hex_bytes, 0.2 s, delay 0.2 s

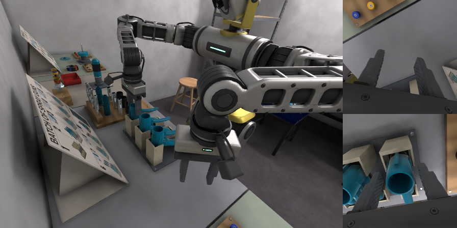R -120 379 588, 1 100 1, -60 0 80, 56. L 80 313 231, 0 100 0, -100 0 6, 48. Base. Camera 497, 5 56 83, 100 -8 0

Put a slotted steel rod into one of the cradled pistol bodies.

9709DB7387F07FA947884800800800800800800910800800800
